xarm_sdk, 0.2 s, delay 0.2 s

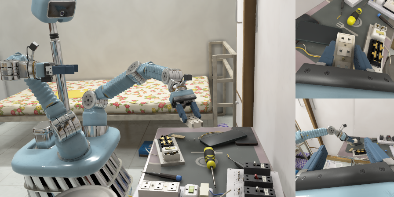R 203 -351 305, 96 26 -7, 27 -96 10, 94. L 632 -293 87, 37 -72 -58, -89 -46 0, 47. Camera 671 -1383 474, -18 95 -27, 98 16 -7
right.set_servo_cartesian([203.0, -351.0, 304.5, 124.6, -82.8, 70.7])
right.set_gripper_position(850)
left.set_servo_cartesian([632.0, -293.1, 86.9, 179.6, -54.3, -62.5])
left.set_gripper_position(427)

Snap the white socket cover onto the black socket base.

right.set_servo_cartesian([203.2, -351.0, 304.5, 124.0, -82.8, 71.4])
left.set_servo_cartesian([614.0, -310.9, 88.5, 179.4, -54.5, -74.9])
left.set_gripper_position(347)
